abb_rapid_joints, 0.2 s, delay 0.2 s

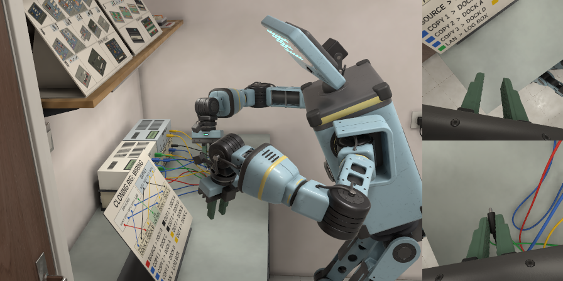R joints 106 36 -79 94 95 -82 -24, 525 -117 130, -1 30 -95, 99 -14 -6, 10. L joints 103 81 -62 112 101 -91 -17, 437 405 223, 19 -22 -96, -75 -66 0, 26. Torso joints 441. Base. Camera 290 1566 900, 12 -92 -37, -99 -11 -5
T_ROB_R: MoveAbsJ [105.5,35.7,-79.4,94.3,94.5,-82.2,-23.6], vmax, fine, tool0;
T_ROB_R: g_MoveTo 10.4;
T_ROB_L: MoveAbsJ [103.3,81.1,-62.4,111.6,100.9,-91.3,-17.1], vmax, fine, tool0;
T_ROB_L: g_MoveTo 26.2;
Set_torso [440.6];
Set_base [0.0,0.0,0.0];

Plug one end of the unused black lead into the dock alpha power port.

T_ROB_R: MoveAbsJ [108.6,30.3,-81.6,95.1,79.0,-79.5,11.5], vmax, fine, tool0;
T_ROB_R: g_MoveTo 0.0;
T_ROB_L: MoveAbsJ [103.3,81.1,-62.4,111.6,101.0,-91.4,-17.0], vmax, fine, tool0;
